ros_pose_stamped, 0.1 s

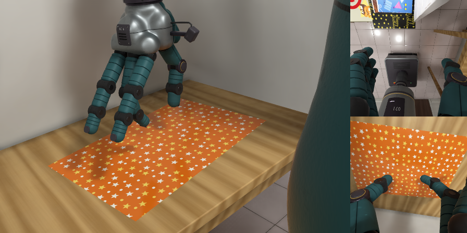R 301 -742 103, 0 0 -100, 97 24 0, 87, tips 0 -66 232, 37 164 206, 0 49 235, -37 164 206. L 644 -108 220, 0 0 -100, 0 -100 0, 202, tips 0 120 232, 37 -117 234, 0 -117 234, -37 -117 234. Camera 716 -153 414, -56 -71 -43, -76 65 -9
right_pose: {position: {x: 0.3013, y: -0.7417, z: 0.1029}, orientation: {x: -0.614, y: -0.789, z: -0.001, w: 0.001}}
right_gripper: {position: 0.0869}
right_thumb: {thumb_x: 0.0000, thumb_y: -0.0659, thumb_z: 0.2321}
right_index: {index_x: 0.0368, index_y: 0.1641, index_z: 0.2065}
right_middle: {middle_x: 0.0000, middle_y: 0.0494, middle_z: 0.2348}
right_ring: {ring_x: -0.0368, ring_y: 0.1640, ring_z: 0.2065}
left_pose: {position: {x: 0.6435, y: -0.1081, z: 0.2196}, orientation: {x: -1.000, y: 0.000, z: 0.001, w: 0.001}}
left_gripper: {position: 0.2017}
left_thumb: {thumb_x: 0.0000, thumb_y: 0.1196, thumb_z: 0.2318}
left_index: {index_x: 0.0368, index_y: -0.1169, index_z: 0.2345}
left_middle: {middle_x: 0.0000, middle_y: -0.1169, middle_z: 0.2345}
left_ring: {ring_x: -0.0368, ring_y: -0.1169, ring_z: 0.2345}

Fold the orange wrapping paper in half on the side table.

right_pose: {position: {x: 0.2849, y: -0.7571, z: 0.0937}, orientation: {x: -0.655, y: -0.756, z: 0.002, w: 0.004}}
right_gripper: {position: 0.0745}
right_thumb: {thumb_x: 0.0000, thumb_y: -0.0539, thumb_z: 0.2321}
right_index: {index_x: 0.0369, index_y: 0.1637, index_z: 0.2066}
right_middle: {middle_x: 0.0000, middle_y: 0.0474, middle_z: 0.2347}
right_ring: {ring_x: -0.0369, ring_y: 0.1637, ring_z: 0.2066}
left_pose: {position: {x: 0.6436, y: -0.1082, z: 0.2196}, orientation: {x: -1.000, y: 0.000, z: 0.001, w: 0.000}}
